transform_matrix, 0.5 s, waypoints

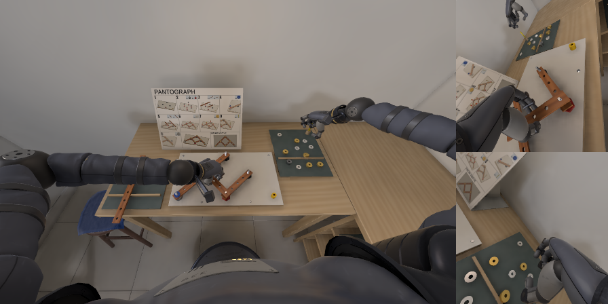R 557 -445 141, 0 0 -100, 97 25 0, 26, tips 16 18 107, 16 75 107, 6 44 74, -10 40 66, -21 39 59. L 414 3 75, 6 4 -100, -59 81 -1, 20, tips 14 -29 124, 23 -64 125, 6 -64 125, -10 -43 56, -22 -42 51. Base. Head -9 53. Camera 124 -11 640, 60 -9 -80, -15 -99 0
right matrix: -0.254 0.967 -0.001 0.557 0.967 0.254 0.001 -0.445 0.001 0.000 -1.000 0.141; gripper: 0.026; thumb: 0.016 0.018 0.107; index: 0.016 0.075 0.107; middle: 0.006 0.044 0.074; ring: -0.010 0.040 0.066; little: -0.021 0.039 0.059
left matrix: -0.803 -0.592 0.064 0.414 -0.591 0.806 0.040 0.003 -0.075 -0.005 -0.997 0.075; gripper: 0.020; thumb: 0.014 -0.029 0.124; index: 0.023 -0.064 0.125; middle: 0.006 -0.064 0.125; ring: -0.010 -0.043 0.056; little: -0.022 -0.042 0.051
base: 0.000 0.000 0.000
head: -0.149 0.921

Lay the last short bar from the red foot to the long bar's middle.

right matrix: -0.249 0.968 0.003 0.557 0.968 0.249 -0.003 -0.445 -0.004 0.002 -1.000 0.141; middle: 0.006 0.043 0.074
left matrix: -0.794 -0.608 0.010 0.415 -0.608 0.794 0.002 0.003 -0.009 -0.004 -1.000 0.071; gripper: 0.006; thumb: 0.016 -0.052 0.116; index: 0.022 -0.053 0.121; middle: 0.005 -0.053 0.120; ring: -0.010 -0.042 0.056; little: -0.021 -0.041 0.051
base: 0.000 0.000 0.001
